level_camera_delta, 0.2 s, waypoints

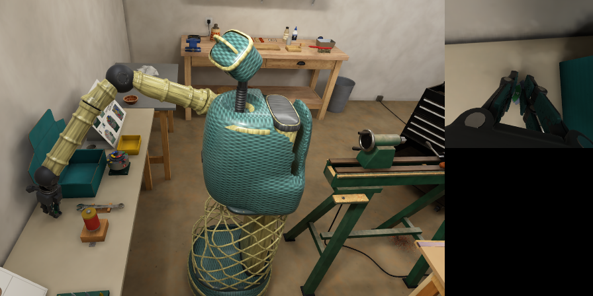R -701 1006 809, -26 96 7, 26 0 96, 16. Base. Camera 1054, 4 61 80, 100 -6 0

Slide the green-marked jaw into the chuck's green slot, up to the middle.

R500481500500500500484 B500500500
